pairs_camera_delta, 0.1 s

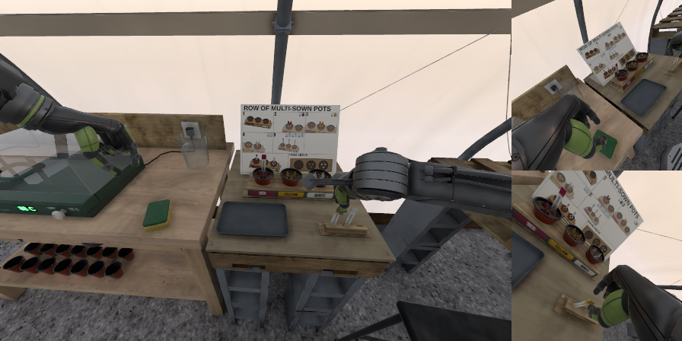R 228 94 464, 18 77 61, 16 -63 76, 10, tips 15 30 124, 15 67 126, 7 44 75, -10 40 66, -21 39 60. L -285 -11 372, 24 85 47, -40 53 -75, 12, tips 15 -28 124, 15 -66 125, 6 -43 75, -10 -40 66, -21 -39 60. Base. Camera 461, 0 -81 -58

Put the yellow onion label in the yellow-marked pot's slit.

R: position x=+0 y=+8 z=+6 rotation rx=+0.0 ry=+0.0 rz=+0.1 grip=+1 thumb thumb_x=+0 thumb_y=+0 thumb_z=+1 index index_x=+0 index_y=+0 index_z=+0 middle middle_x=+0 middle_y=+0 middle_z=+0 ring ring_x=+0 ring_y=+0 ring_z=+0 little little_x=+0 little_y=+0 little_z=+0 | L: position x=+0 y=+0 z=+0 grip=+1 thumb thumb_x=+0 thumb_y=+0 thumb_z=+0 index index_x=-1 index_y=+0 index_z=+0 middle middle_x=+0 middle_y=+0 middle_z=+0 ring ring_x=+0 ring_y=+0 ring_z=+0 little little_x=+1 little_y=+0 little_z=+0 | base forward=+0 left=+0 turn_left=+0.0
